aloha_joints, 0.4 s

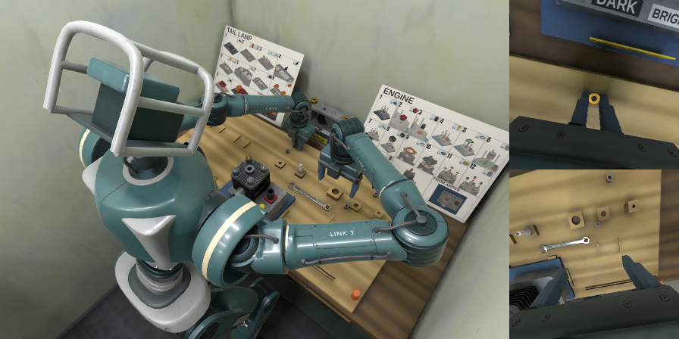R joints 107 55 -107 113 -82 84 56, 418 -232 188, 1 0 -100, 1 -100 0, 92. L joints 78 -5 -98 29 -90 76 34, 601 33 27, 0 0 -100, -1 -100 0, 18. Torso joints 356. Base. Camera -129 -464 947, 45 46 -77, 66 -75 -7
[1.362, -0.089, -1.703, 0.499, -1.572, 1.335, 0.588, 0.16, 1.875, 0.956, -1.862, 1.980, -1.430, 1.462, 0.984, 0.84, 0.356, 0.000, 0.000, 0.000]

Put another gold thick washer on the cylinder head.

[1.373, -0.073, -1.702, 0.533, -1.572, 1.342, 0.605, 0.14, 1.875, 0.955, -1.862, 1.978, -1.430, 1.462, 0.983, 0.84, 0.356, 0.000, 0.000, 0.000]
